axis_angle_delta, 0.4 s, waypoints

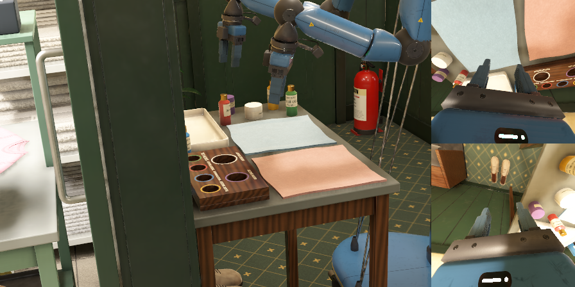R 523 -324 138, 14 -1 -99, -48 87 -8, 56. L 456 136 144, 17 -9 -98, 36 93 -3, 54. Base. Camera 764 1792 649, -8 -93 -35, -99 11 -7

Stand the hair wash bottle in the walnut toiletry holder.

right position: -4.7 -10.8 0.2; rotation: -0.12 -0.24 0.96 14.8
left position: -2.0 -15.5 -0.7; rotation: -0.21 -0.47 -0.86 13.7
base: 0.0 0.0 0.0
